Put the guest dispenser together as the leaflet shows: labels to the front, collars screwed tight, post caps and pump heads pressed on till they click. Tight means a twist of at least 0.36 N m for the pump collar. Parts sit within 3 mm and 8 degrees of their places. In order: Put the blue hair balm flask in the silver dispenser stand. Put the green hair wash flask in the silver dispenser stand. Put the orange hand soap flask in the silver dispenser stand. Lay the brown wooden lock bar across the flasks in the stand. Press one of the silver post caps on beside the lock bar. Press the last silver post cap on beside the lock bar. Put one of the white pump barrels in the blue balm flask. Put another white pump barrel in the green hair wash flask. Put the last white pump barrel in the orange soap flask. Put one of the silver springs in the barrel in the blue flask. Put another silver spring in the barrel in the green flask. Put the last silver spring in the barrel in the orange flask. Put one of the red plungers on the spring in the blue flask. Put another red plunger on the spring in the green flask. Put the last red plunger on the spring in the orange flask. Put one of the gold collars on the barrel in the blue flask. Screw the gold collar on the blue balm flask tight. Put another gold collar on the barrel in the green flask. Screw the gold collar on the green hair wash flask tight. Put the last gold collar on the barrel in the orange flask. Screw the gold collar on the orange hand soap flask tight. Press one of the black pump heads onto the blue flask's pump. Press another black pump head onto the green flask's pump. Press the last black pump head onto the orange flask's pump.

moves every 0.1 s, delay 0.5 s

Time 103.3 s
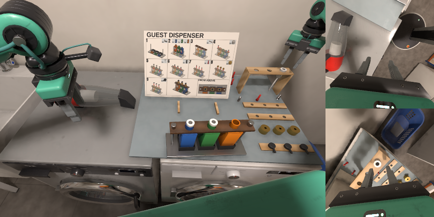C549 R638596397499600499574500433038e642551304 L442581318499600500522500403054e358539279

hold
hold
hold
R499498498
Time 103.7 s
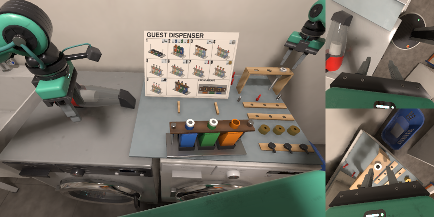C549 R638597398500600500574500433038e642551305 L442581318500600500522500403054e358539279

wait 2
R499498499
hold
R498499499
R498502500
R497507501
R497512502
R497514501
R498510500
R499505499
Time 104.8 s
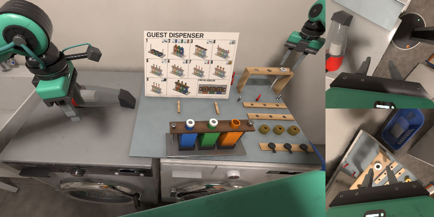C549 R638597398500600500574500433038e642551305 L442581318500600500522500403054e358539279

hold
hold
hold
R499499499500500500476
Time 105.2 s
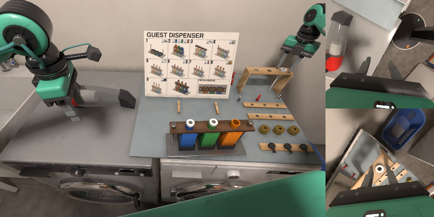C549 R637602399500600500574500433038e641552306 L442581318500600500522500403054e358539279

hold
hold
hold
R499497498
R499494498
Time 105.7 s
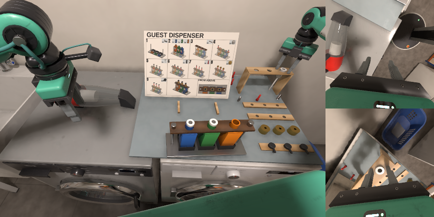C549 R637604399500600500574500433038e641553306 L442581318500600500522500403054e358539279

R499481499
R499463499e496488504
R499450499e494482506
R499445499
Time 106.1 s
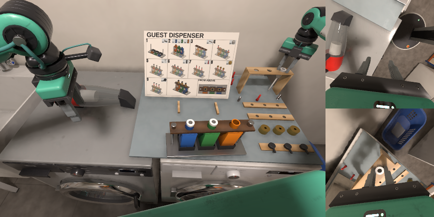C549 R637604399500600500574500433025e641553306 L442581318500600500522500403054e358539279

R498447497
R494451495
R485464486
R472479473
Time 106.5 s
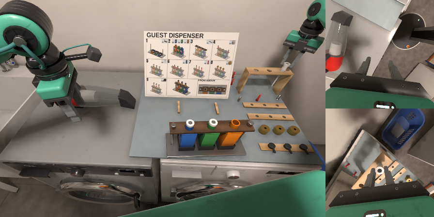C549 R637594399500600500574500433026e641551306 L442581318499600500522500403054e357539279

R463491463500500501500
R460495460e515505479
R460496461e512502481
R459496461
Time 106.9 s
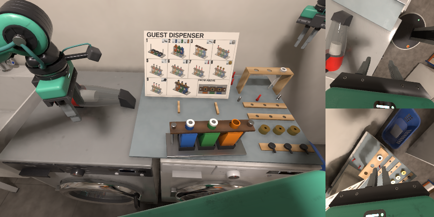C549 R636573398500600500574500433014e639544308 L442581318500600500522500403054e358539279

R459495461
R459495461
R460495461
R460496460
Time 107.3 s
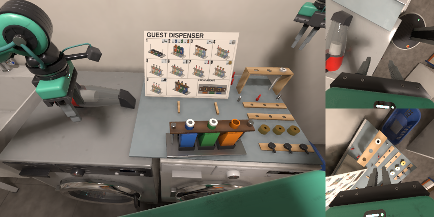C549 R621569383500600501574501433014e645545299 L442581318499600500522500403054e358539280

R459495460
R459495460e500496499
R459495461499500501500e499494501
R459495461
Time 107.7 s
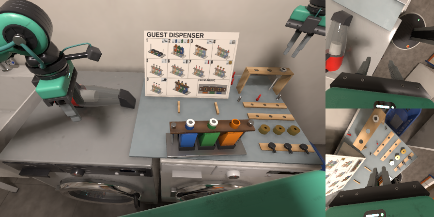C549 R605567368500600501574500433014e649546293 L442581318500600500522500403054e358539279

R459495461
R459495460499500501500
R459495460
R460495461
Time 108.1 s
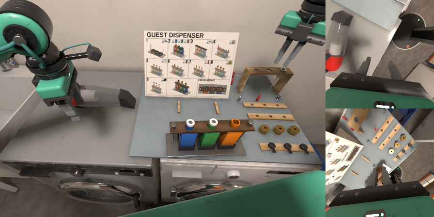C549 R589565351501600501574500433014e650546290 L442581318500600500522500403054e358539280

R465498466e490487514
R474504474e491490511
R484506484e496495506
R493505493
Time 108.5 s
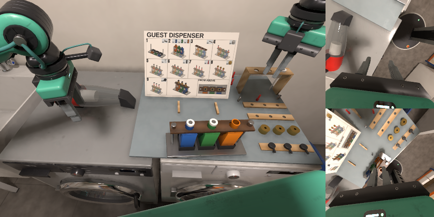C549 R573564336500600501574501433014e649544293 L442581318500600500522500403054e358539280

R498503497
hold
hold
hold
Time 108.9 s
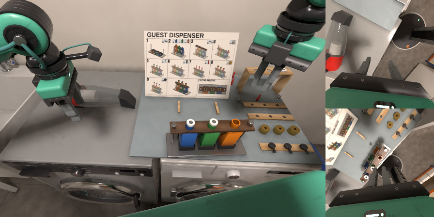C549 R560564323500600501574500433014e645539298 L442581318500600500522500403054e358539280

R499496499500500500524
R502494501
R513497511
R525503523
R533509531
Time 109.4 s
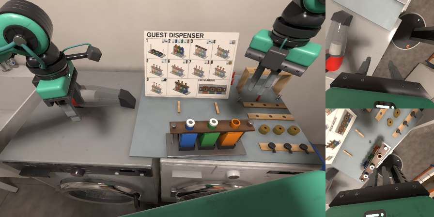C549 R559565323500600500574501433014e645539298 L442581318500600500522500403054e358539280

R536512534
R537514535
R537514534
R537514534
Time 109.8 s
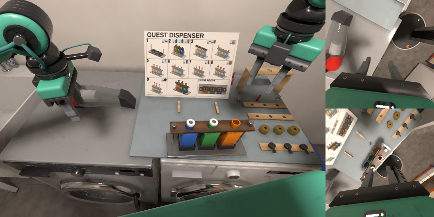C549 R563564326500600500574501433038e646540298 L442581318500600500522500403054e358539280

R537514535
R537514535
R536514535e500501500
R536514535e498499504
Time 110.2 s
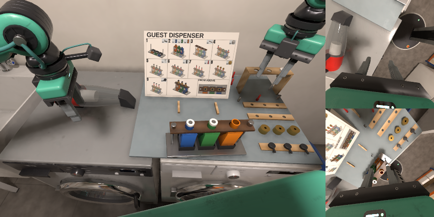C549 R578570341499600500574500433038e649546291 L442581318500600500522500403054e358539280

R536514535501500499500
R537514534
R536514534
R536514535501500499500
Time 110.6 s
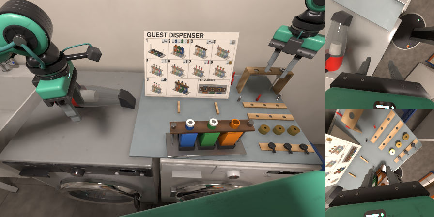C549 R593576356499600499574500433038e651549288 L442581318500600500522500403054e358539280

R536513535
R536513535
R537513535e487497523
R536513534e485495525
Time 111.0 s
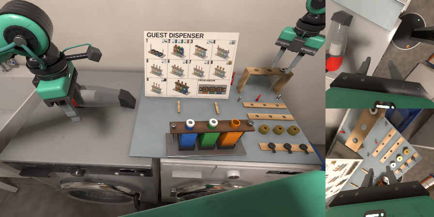C549 R609582371499600499574500433038e650550290 L442581318500600500522500403054e358539280

R533512532501500499500
R524514524
R514515514
R506511506
